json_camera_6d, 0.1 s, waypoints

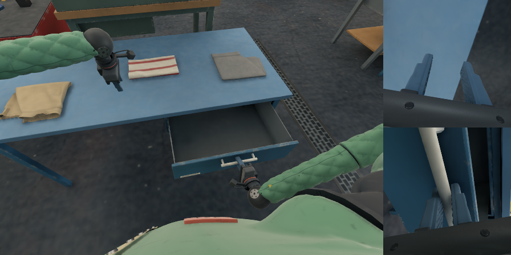R 230 165 883, -20 -56 81, -7 -81 -58, 13. L -304 -185 753, -5 38 92, 19 91 -37, 41. Base. Head -12 55. Camera 1515, 0 -57 -82
{"right": {"position": [0.230, 0.165, 0.883], "rotation": [-0.978, 0.169, -0.123, -0.068, -0.813, -0.579], "gripper": 0.013}, "left": {"position": [-0.304, -0.185, 0.753], "rotation": [0.981, -0.154, 0.115, 0.186, 0.912, -0.365], "gripper": 0.041}, "base": [0.000, 0.000, 0.000], "head": [-0.209, 0.961]}

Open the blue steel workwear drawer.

{"right": {"position": [0.234, 0.173, 0.878], "rotation": [-0.978, 0.170, -0.120, -0.070, -0.811, -0.581], "gripper": 0.000}, "left": {"position": [-0.305, -0.185, 0.753], "rotation": [0.981, -0.154, 0.115, 0.186, 0.912, -0.366], "gripper": 0.041}, "base": [-0.001, 0.000, 0.000], "head": [-0.198, 0.955]}
